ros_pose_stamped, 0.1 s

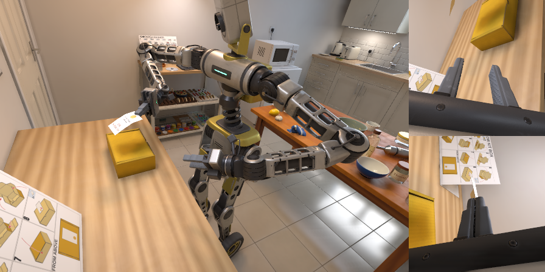R 436 -87 1078, 80 59 -11, 14 0 99, 0. L 391 206 1025, 43 -85 -31, -58 0 -82, 39. Base. Camera 725 638 1466, -56 -64 -53, -78 61 10
right_pose: {position: {x: 0.4361, y: -0.0874, z: 1.0780}, orientation: {x: 0.365, y: 0.651, z: 0.606, w: 0.277}}
right_gripper: {position: 0.0001}
left_pose: {position: {x: 0.3908, y: 0.2058, z: 1.0248}, orientation: {x: 0.390, y: -0.707, z: 0.589, w: 0.021}}
left_gripper: {position: 0.0390}
base: {forward: 0.0000, left: 0.0000, turn_left: 0.000}

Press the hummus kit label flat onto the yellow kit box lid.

right_pose: {position: {x: 0.4360, y: -0.0873, z: 1.0779}, orientation: {x: 0.365, y: 0.651, z: 0.606, w: 0.277}}
right_gripper: {position: 0.0000}
left_pose: {position: {x: 0.3903, y: 0.2067, z: 1.0247}, orientation: {x: 0.390, y: -0.707, z: 0.589, w: 0.021}}
base: {forward: 0.0000, left: 0.0000, turn_left: -0.048}
